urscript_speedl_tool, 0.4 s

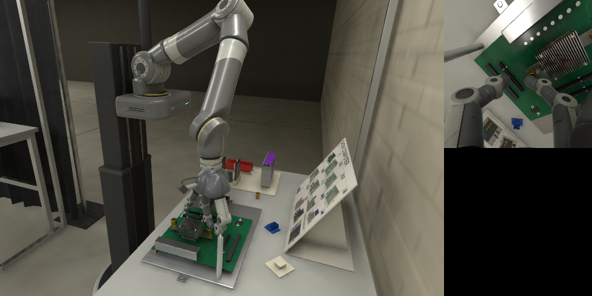R -6 475 652, 7 99 -11, -51 14 85, 23, tips 0 -25 176, 30 124 157, 0 21 178, -30 124 157. Base. Camera 566, 1 34 94, 100 -3 0

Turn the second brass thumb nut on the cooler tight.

speedl(in_tool([0.035, 0.014, -0.003, 0.00, 0.22, 1.62]), a=5)
rq_move(184)
set_thumb([0.000, 0.000, 0.000])
set_index([0.000, 0.000, 0.000])
set_middle([0.000, 0.003, 0.000])
set_ring([0.000, 0.000, 0.000])
set_base([0.000, 0.000, 0.000])
